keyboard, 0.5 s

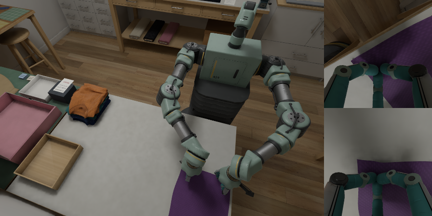R 131 850 229, 0 100 0, 67 0 -74, 0, tips 0 -11 138, 6 3 136, -5 2 135. L 286 850 180, 0 100 0, -30 0 -96, 3, tips 0 13 140, 7 -4 137, -7 -4 137. Base. Camera 863, 0 81 59, 100 0 0

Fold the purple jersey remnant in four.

R> d3 s1 l1 z33 thumb 0 -31 15 index 25 15 19 middle -26 15 19 L> a2 w2 j1 z27 thumb 0 18 11 index 22 -13 16 middle -23 -13 16
